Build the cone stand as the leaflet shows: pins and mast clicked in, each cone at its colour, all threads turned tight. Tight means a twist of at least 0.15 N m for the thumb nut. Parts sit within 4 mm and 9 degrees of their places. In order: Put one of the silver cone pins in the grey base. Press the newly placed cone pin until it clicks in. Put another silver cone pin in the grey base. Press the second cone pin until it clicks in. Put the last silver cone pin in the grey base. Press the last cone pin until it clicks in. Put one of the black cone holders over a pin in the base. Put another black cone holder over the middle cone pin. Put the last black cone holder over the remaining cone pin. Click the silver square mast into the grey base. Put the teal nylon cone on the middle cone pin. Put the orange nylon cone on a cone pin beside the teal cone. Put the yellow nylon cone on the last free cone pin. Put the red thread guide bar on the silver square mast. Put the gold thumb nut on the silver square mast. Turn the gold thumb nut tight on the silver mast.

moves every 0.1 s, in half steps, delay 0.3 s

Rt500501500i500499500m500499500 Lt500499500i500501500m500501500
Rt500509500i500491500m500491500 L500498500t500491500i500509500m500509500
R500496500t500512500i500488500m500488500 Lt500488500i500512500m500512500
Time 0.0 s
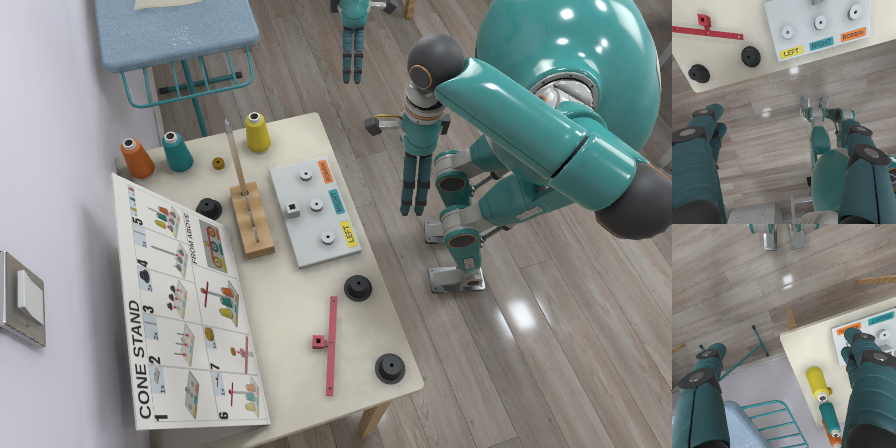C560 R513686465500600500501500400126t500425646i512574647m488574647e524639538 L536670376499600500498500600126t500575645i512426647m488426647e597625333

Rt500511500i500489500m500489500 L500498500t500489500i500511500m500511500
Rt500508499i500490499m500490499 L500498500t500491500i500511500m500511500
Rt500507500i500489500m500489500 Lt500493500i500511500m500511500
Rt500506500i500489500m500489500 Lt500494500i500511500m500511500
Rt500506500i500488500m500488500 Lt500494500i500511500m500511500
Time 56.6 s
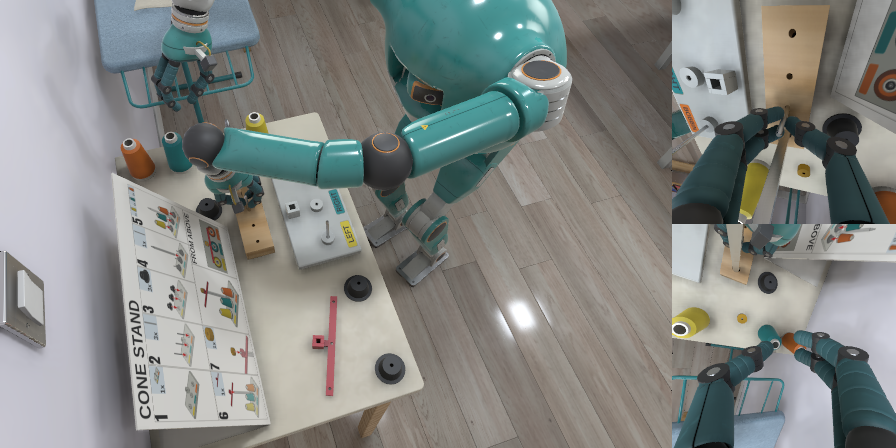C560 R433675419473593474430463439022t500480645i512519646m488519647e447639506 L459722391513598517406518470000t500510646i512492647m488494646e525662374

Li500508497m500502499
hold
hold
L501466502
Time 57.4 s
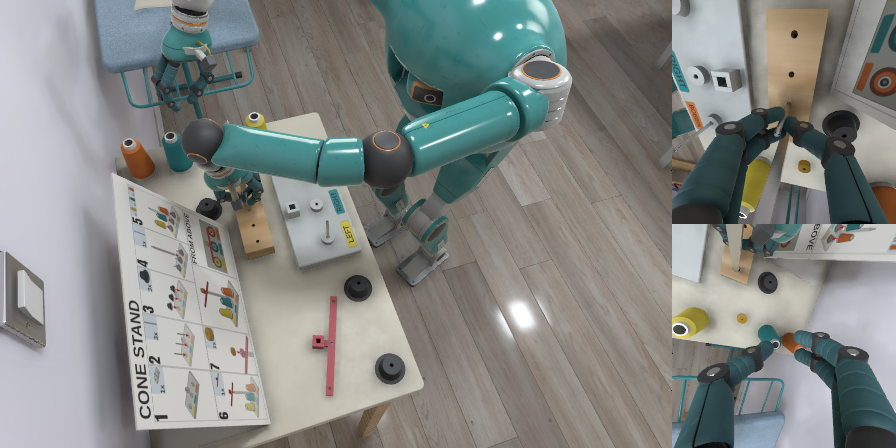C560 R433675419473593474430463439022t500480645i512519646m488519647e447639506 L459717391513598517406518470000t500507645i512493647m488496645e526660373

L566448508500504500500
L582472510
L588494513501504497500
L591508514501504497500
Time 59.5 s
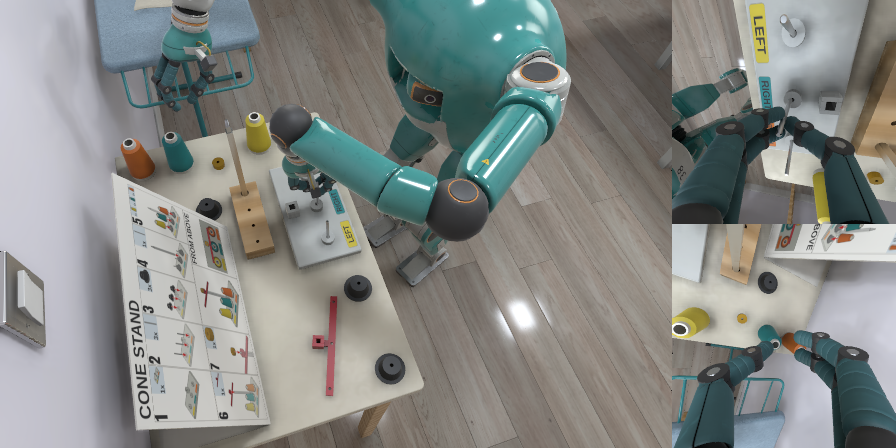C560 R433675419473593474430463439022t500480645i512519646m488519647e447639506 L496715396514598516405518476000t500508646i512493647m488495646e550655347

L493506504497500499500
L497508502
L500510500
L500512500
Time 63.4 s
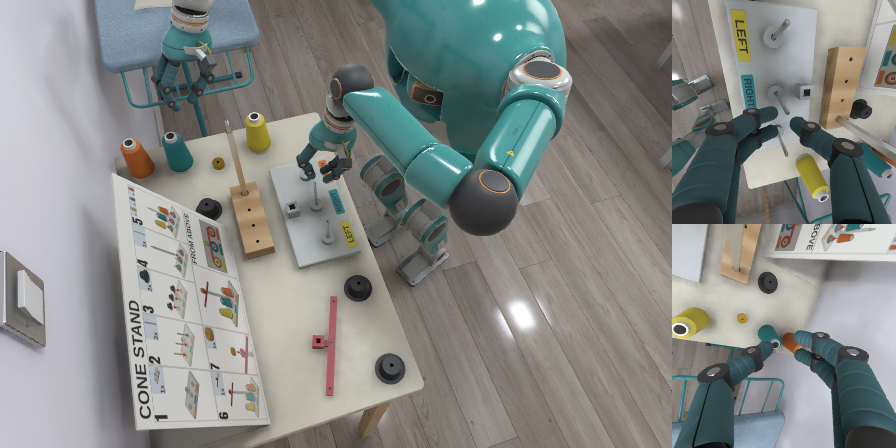C560 R433675419473593474430463439022t500480645i512519646m488519647e447639506 L497707399475597493407474475013t500515646i512485647m488486646e558646345

L507520496
L503512498
L503512493502502499500
L505512490
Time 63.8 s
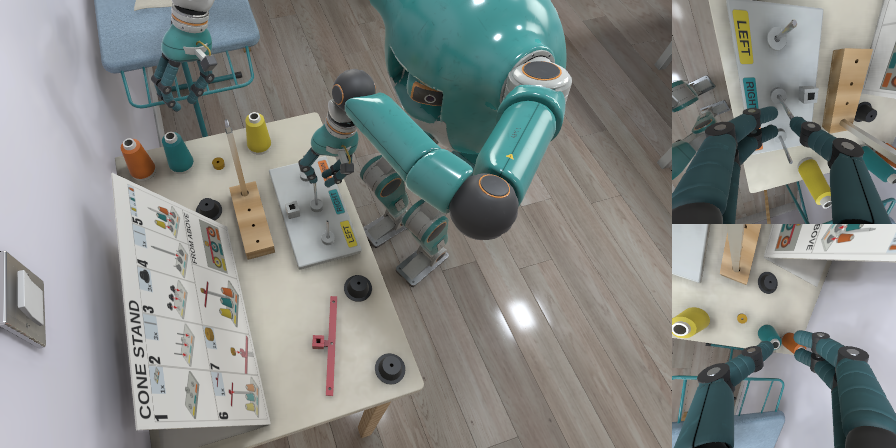C560 R433675419473593474430463439022t500480645i512519646m488519647e447639506 L499710399475597493407474475013t500515646i512485647m488486646e558648344

L505514490t500501500
L502516496
L500516500
L501516502e495502503
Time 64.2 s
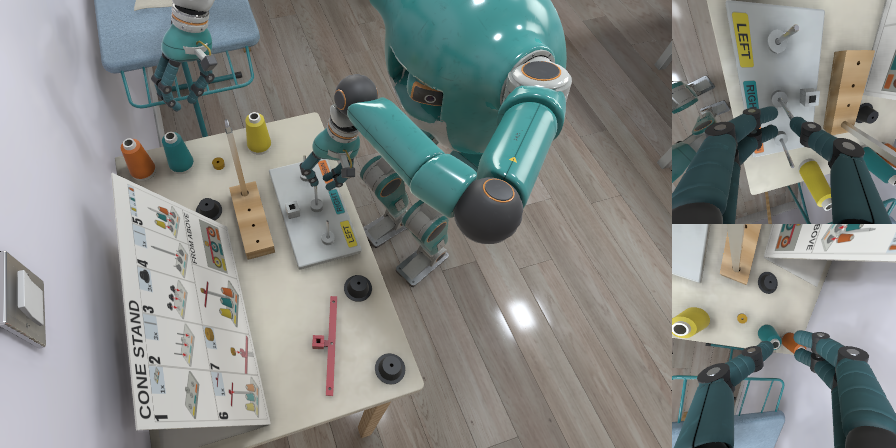C560 R433675419473593474430463439022t500480645i512519646m488519647e447639506 L499711397474596494407474476013t500515645i512485647m488486646e560649343

Le497498502
hold
hold
hold
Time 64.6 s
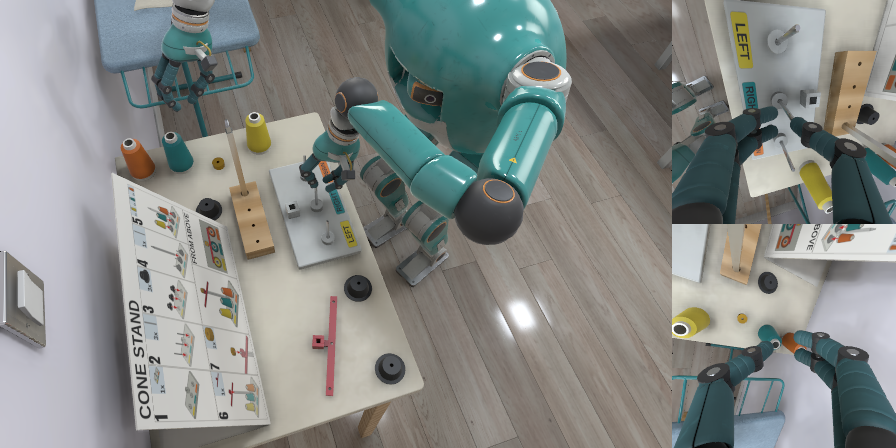C560 R433675419473593474430463439022t500480645i512519646m488519647e447639506 L499712397474596494407473476013t500516645i512485647m488486646e560649343

L499496498501498490500t500500502
L494482499501498483500
L486484500503500475500
L481492500506500468500
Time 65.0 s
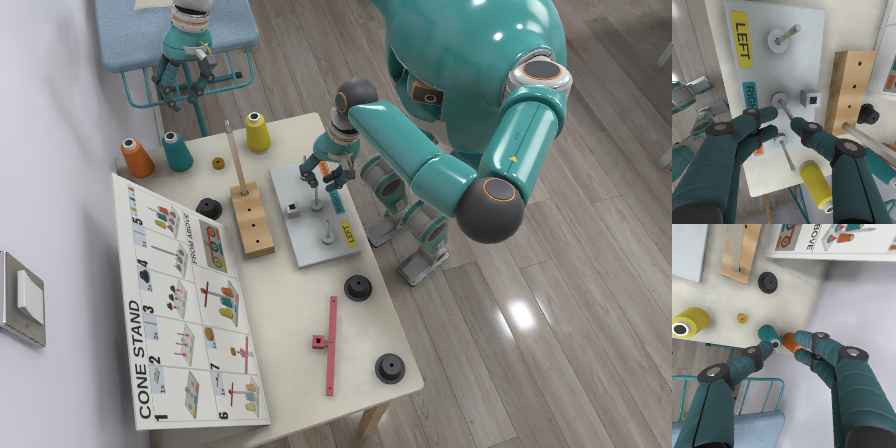C560 R433675419473593474430463439022t500480645i512519646m488519647e447639506 L499712397475597494407474476013t500516645i512485647m488486646e560648343

L479504501505500466500t500500499
L484518501502500470500
L491544501501500483500
L497564499
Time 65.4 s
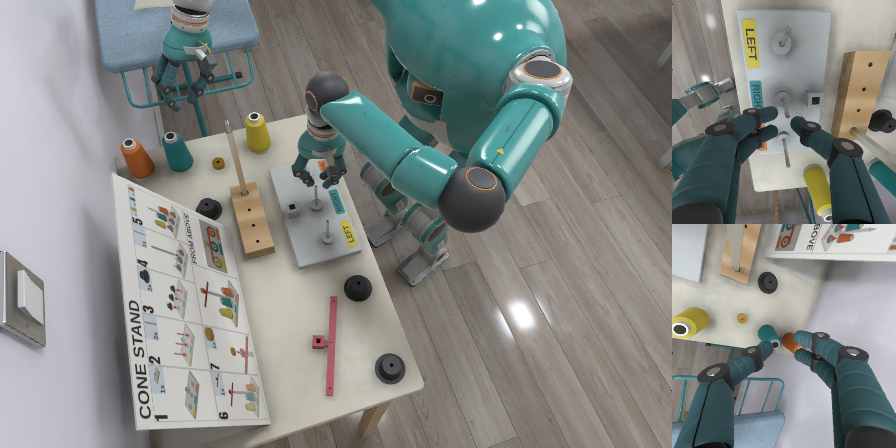C560 R433675419473593474430463439022t500480645i512519646m488519647e447639506 L496710397495600497403494475013t500516647i512485647m488486646e554647347

L500546500
hold
hold
L500500500t500496500i500505500m500504500
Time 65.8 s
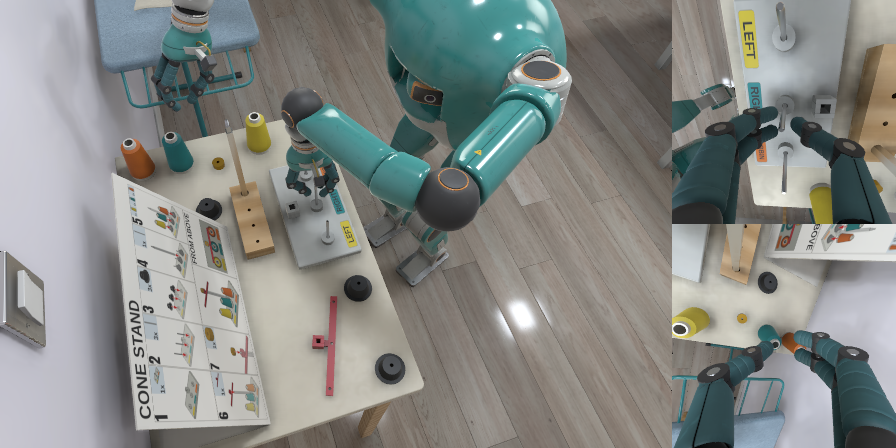C560 R433675419473593474430463439022t500480645i512519646m488519647e447639506 L495720397506600498403506475013t500516645i512485647m488486646e547653350

Lt500495500i500506500m500505500
Lt500495500
Lt500495500i500506500m500505500
Lt500495500i500506499m500505500
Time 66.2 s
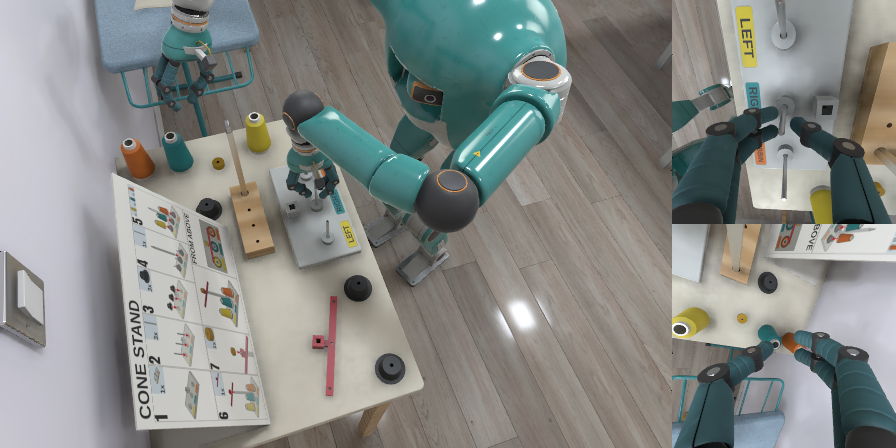C560 R433675419473593474430463439022t500480645i512519646m488519647e447639506 L495720397506600497403505475008t500513646i512488647m488488647e547654350

Lt500495500i500501499m500505500
Lt500499499i500503498m500501499
L500498500t500496498i500505498m500502499
L500494500t500498498m500500499
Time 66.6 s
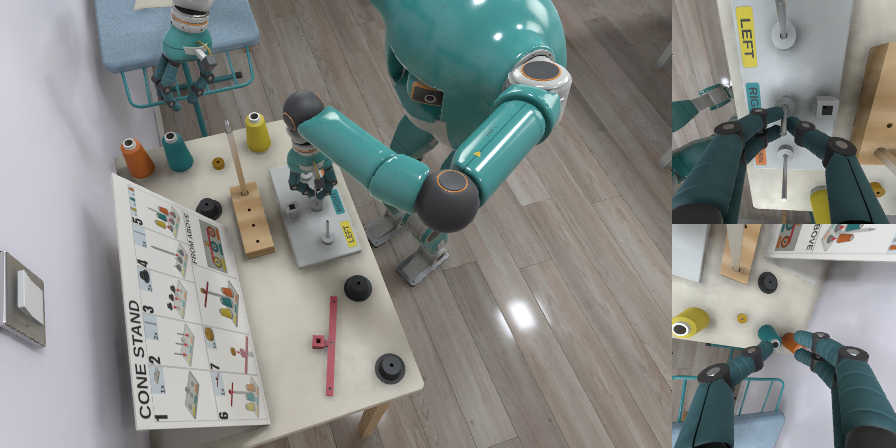C560 R433675419473593474430463439022t500480645i512519646m488519647e447639506 L495720397506600497403505475000t500509646i512492647m488493647e547654350

L500492500
L499490498t500497499m500501500
Li500506498m500501500
Lt500495498m500502499
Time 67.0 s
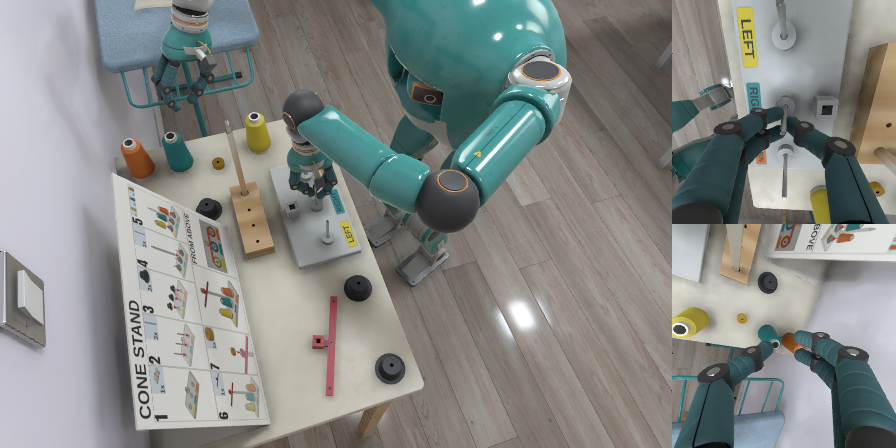C560 R433675419473593474430463439022t500480645i512519646m488519647e447639506 L495720397506600497403505475000t500508645i512492647m488495646e547653350

Li500507497
Lt500494497m500502499
Li500508496m500502499
L500502500
L501504502t500496498i500506497
L501504502t500499500i500502500m500501500
Lt500501500i500499500m500499500
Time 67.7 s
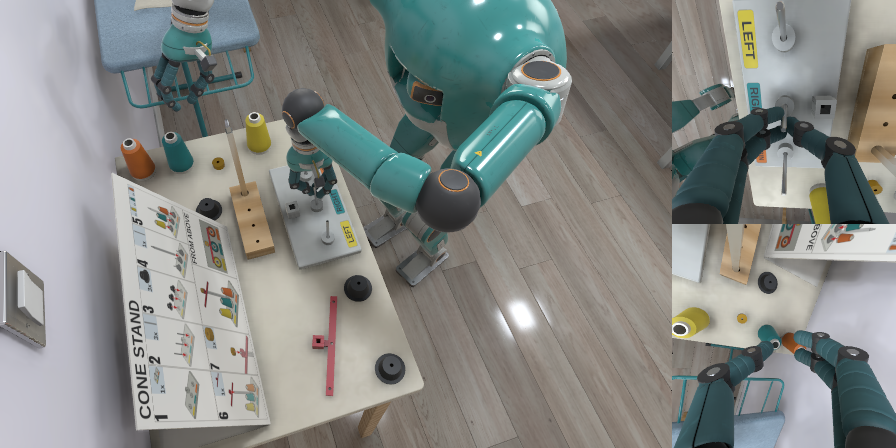C560 R433675419473593474430463439022t500480645i512519646m488519647e447639506 L495719397506600498403505475000t500507645i512492647m488496645e547653350

Lt500502500i500497500m500497500
L500502500t500504500i500496500m500496500
Lt500505500i500495500m500495500
Lt500508500i500493500m500491501
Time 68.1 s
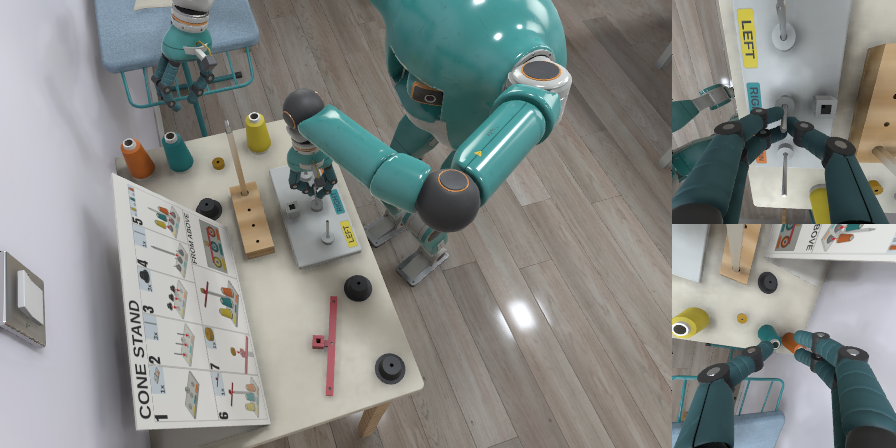C560 R433675419473593474430463439022t500480645i512519646m488519647e447639506 L495719397505600497403505475000t500508645i512492647m488497645e547653350

Lm500492501
Li500497500m500493502
Lm500496501
R496504498t500496500i500505500m500504499 L500494500
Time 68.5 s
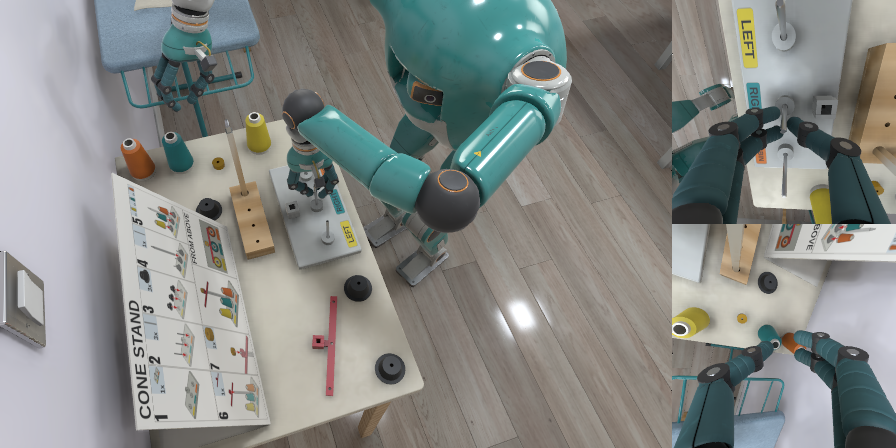C560 R433675419473593474430463439022t500480645i512519646m488519647e447639506 L495720397506600497403505475007t500513645i512487647m488491645e547653350

R482524483504500495500t500487500i500513500m500513499 L499466498
R466546469509498492500t500486500i500515500m500514500 L499438491
R457562458512496490500i500511500 L502440461
R458568456511498488500m500506500 L504456431501498502500
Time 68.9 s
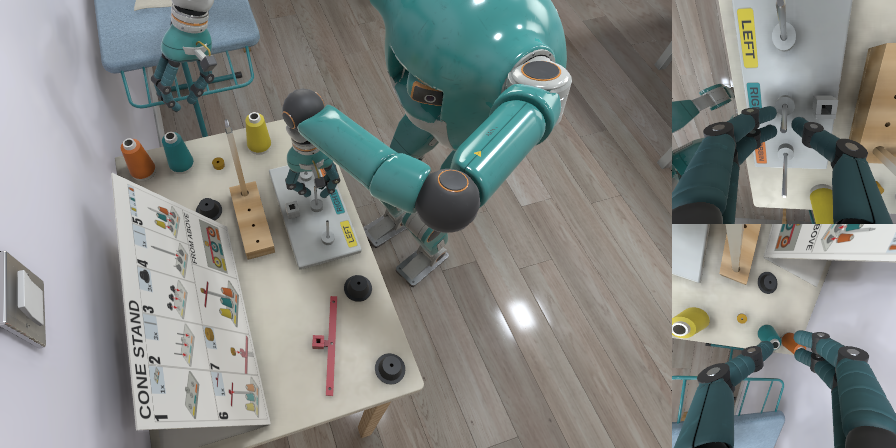C560 R432676418474593474430463439025t500478645i512521646m488521647e446640504 L495718397506600497403505475016t500517645i512484647m488485646e547652350

R471572454511498488500 L503476415
R486578455512496490500 L504492408503500501500e551494473
R503580456512498490500e511534431 L503498404e550502474
R518578458511498488500e515530434 L505498402501500502500e543508478
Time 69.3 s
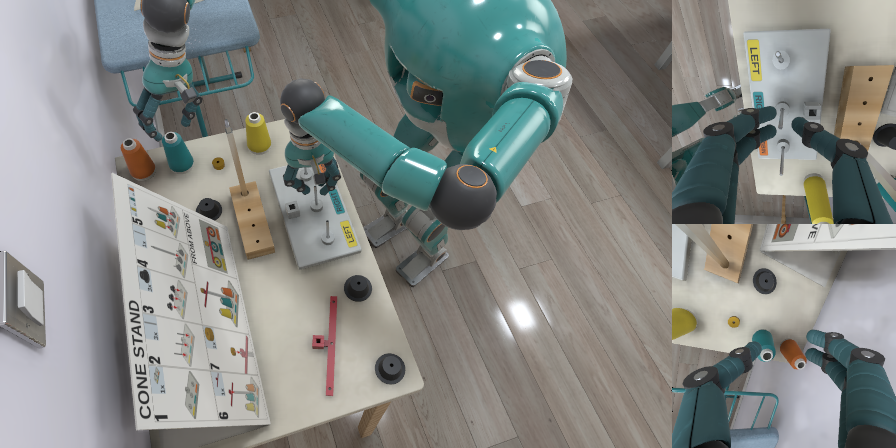C560 R424688411482596481428474436050t500466645i512533647m488533647e446645494 L495707389505600498403504475016t500517645i512484647m488484646e553648347

R535570462511498488500 L504498405500500504500e542502481
R549572469512498490500 L505500407
R551562475511498491500 L504498405501500502500
R546552478511498491500 L502498406501500502500
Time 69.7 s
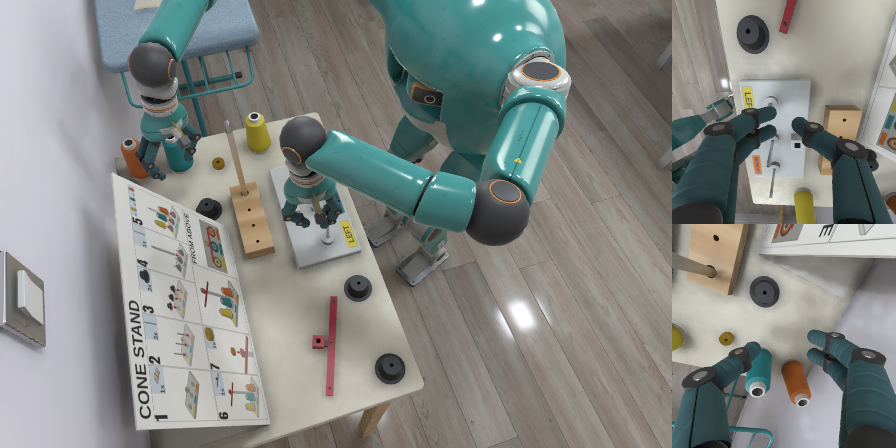C560 R424705401491599490428487432051t500465645i512534647m488534646e448653479 L496706368504600499403503475016t500517645i512484647m488484646e563648341

R528530487506498494500 L504498408499500503500
L503498418500500504500
L502498451
L499500484
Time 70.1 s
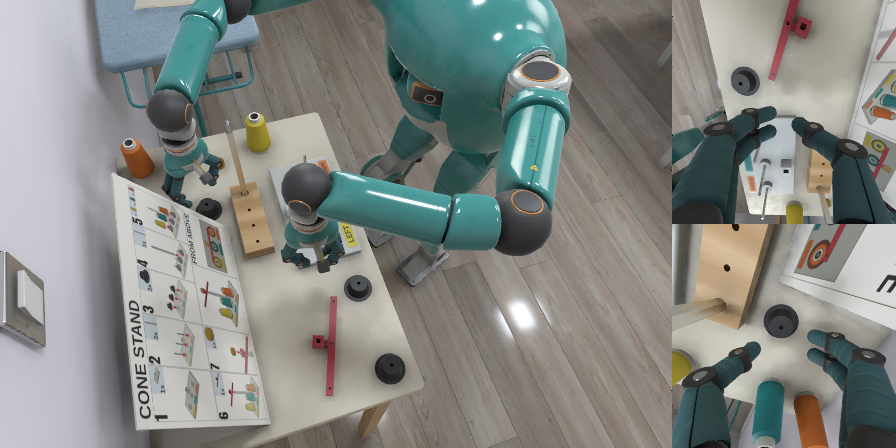C560 R435719395499600499428499430051t500465645i512534647m488534646e452660468 L497705347502600500403502475016t500517645i512484647m488484646e570649339

hold
hold
R500524500
R500548500t500505500i500497500m500497500
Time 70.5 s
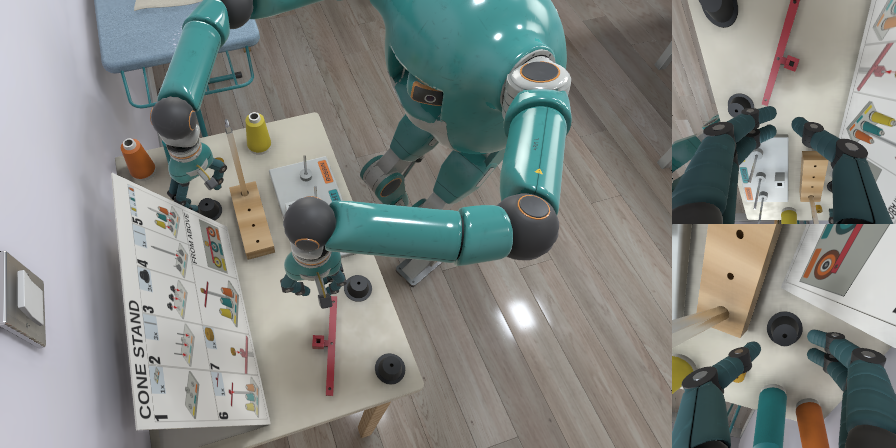C560 R436720395500600500429500430051t500465645i512534647m488534646e452661468 L498705335500600501403500474016t500517645i512484647m488484646e572650338

R500554500t500502500i500498500
R500544500t500506499i500495499m500495499
R501526502t500499500i500499500m500499500
R500508500t500499500
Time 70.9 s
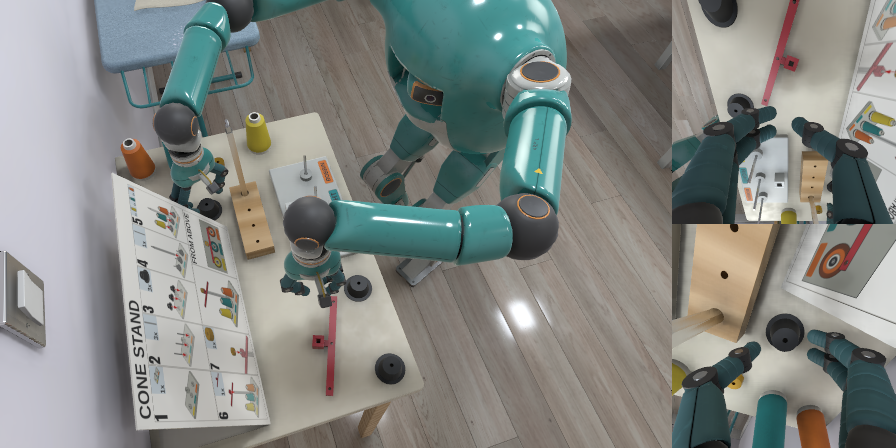C560 R436726395500600500429500430051t500466645i512533647m488534646e452663467 L498705335500600500403500475016t500517645i512484647m488484646e572650338

hold
Rt500504500i500496500m500496500
hold
Ri500495500m500495500
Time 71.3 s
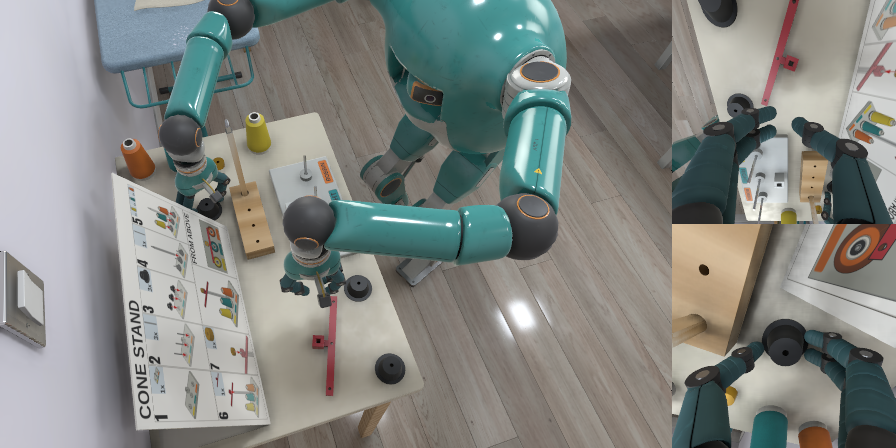C560 R436732395500600500429500430046t500468645i512531646m488531646e452667467 L498705335500600500403500475016t500517645i512484647m488484646e572650338

Rt500504500i500495500m500495500
Rt500504500i500495500m500496500
Rt500504500i500495500m500496500
Rt500499500i500495500m500496500
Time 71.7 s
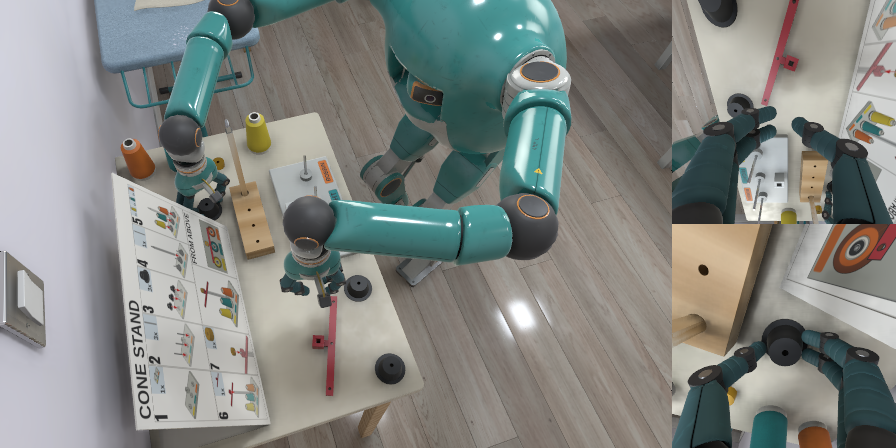C560 R436732395500600500429500430038t500472645i512527646m488527646e452667467 L498705335500600500403500475016t500517645i512484647m488484646e572650338

Rt500503499i500498499m500498499
Rt500510497i500494498m500494498
Rt500517495i500491497m500491497
Rt500517495i500489497m500489497
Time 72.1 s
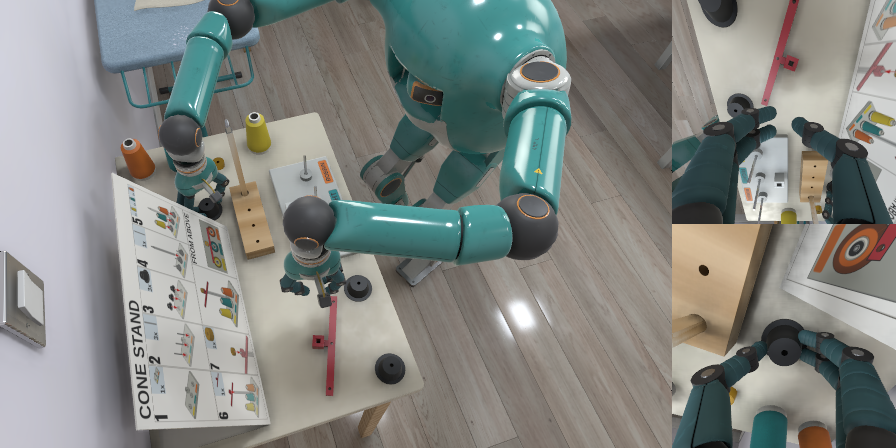C560 R436732395500600500429500430033t500473646i512523647m488524647e452667467 L498705335500600500403500475016t500517645i512484647m488484646e572650338

Ri500488497m500488497
hold
hold
R497466511i500488496
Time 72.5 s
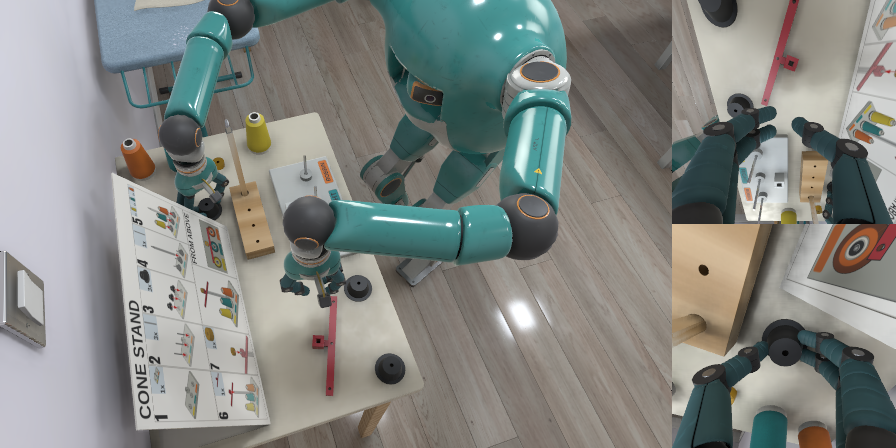C560 R436732395500600500429500430030t500476645i512523646m488523646e452667467 L498705335500600500403500475016t500517645i512484647m488484646e572650338

R493432523
R487420543e479452546
R483426563e476452563
R481430571
R486430572
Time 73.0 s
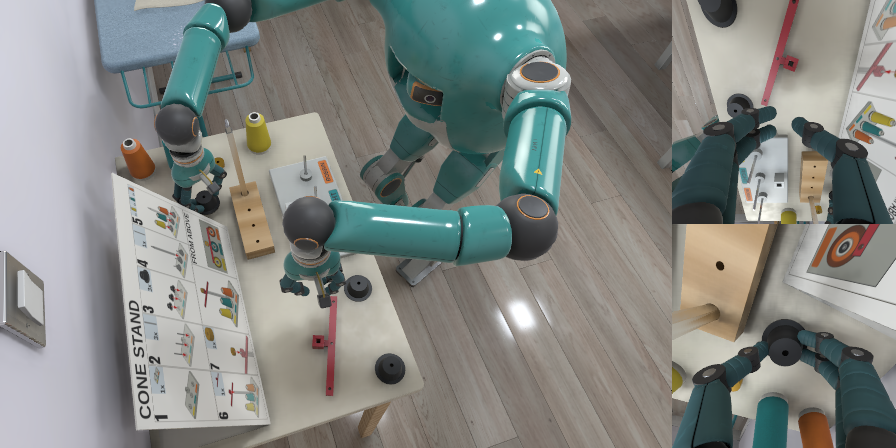C560 R435722398500600499429499430030t500476645i512523646m488523646e449660473 L498705335500600500403500475016t500517645i512484647m488484646e572650338

R507436576
R530450578
R555468572
R574484562e498482560
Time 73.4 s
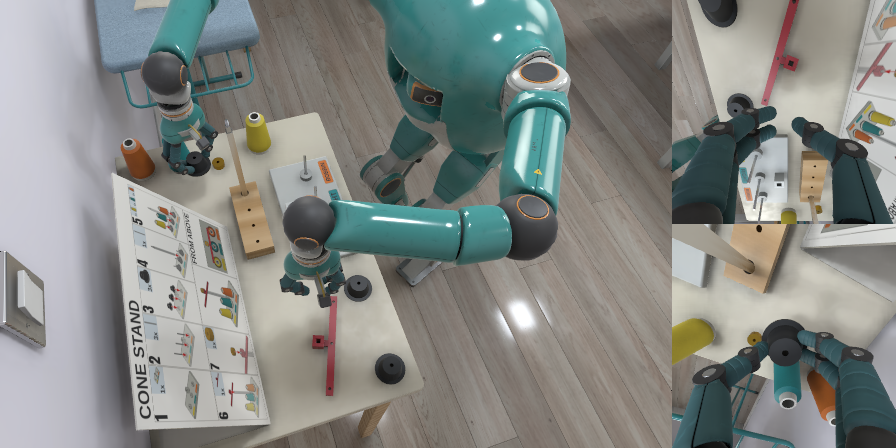C560 R432708412500600499429499430030t500476645i512522646m488523646e446654486 L498705335500600500403500475016t500517645i512484647m488484646e572650338

R585496556e501484554
R587500549e502488541
R593504536e503490519
R598508516
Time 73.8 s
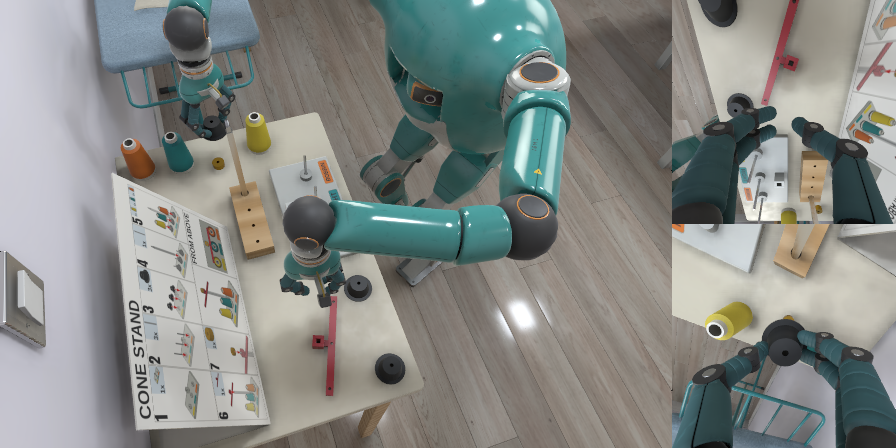C560 R446700429499600499429499430030t500476645i512522646m488523646e444648505 L498705335500600500403500475016t500517645i512484647m488484646e572651338

R596512487
R589516461
R580518440
R569518437502500499500
